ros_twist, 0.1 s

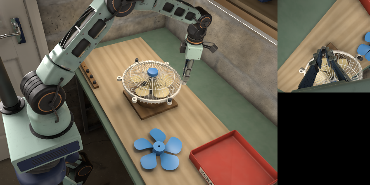R 627 25 183, 0 1 -100, -51 -86 -1, 14. Base. Camera 7 -619 913, 36 61 -70, 88 -47 5

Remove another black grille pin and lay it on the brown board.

twist: {linear: {x: 0.000, y: -0.001, z: 0.012}, angular: {x: 0.01, y: -0.03, z: -0.07}}
gripper: {position: 0.000}
cmd_vel: {linear: {x: 0.000, y: 0.000}, angular: {z: 0.00}}
